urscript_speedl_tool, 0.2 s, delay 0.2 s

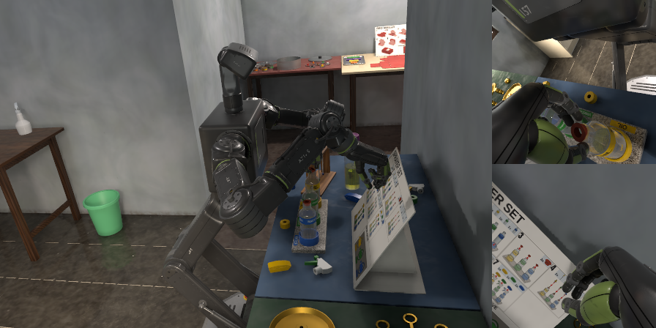R 279 530 965, 11 99 1, 99 -11 2, 4, tips 15 37 125, 24 56 125, 6 56 125, -10 40 66, -21 40 60. L 173 661 1373, 0 100 -1, 79 1 61, 29, tips 15 -26 124, 24 -69 125, 7 -70 125, -10 -40 60, -21 -39 54. Base. Camera 1642, -5 41 91, 99 11 0

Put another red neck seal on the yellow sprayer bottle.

speedl(in_tool([0.000, 0.000, 0.000, 0.00, 0.00, 0.00]), a=5) # right
rq_move(245) # right
set_thumb([0.000, 0.000, 0.000]) # right
set_index([0.000, 0.000, 0.000]) # right
set_middle([0.000, 0.000, 0.000]) # right
set_ring([0.000, 0.000, 0.000]) # right
set_little([0.000, 0.000, 0.000]) # right
speedl(in_tool([-0.002, -0.006, -0.041, 0.00, 0.00, 0.00]), a=5) # left
rq_move(178) # left
set_thumb([0.000, 0.000, 0.000]) # left
set_index([-0.005, 0.004, -0.001]) # left
set_middle([0.000, 0.000, 0.000]) # left
set_ring([0.001, 0.001, 0.005]) # left
set_little([0.002, 0.000, 0.010]) # left
set_base([0.000, 0.000, 0.00])
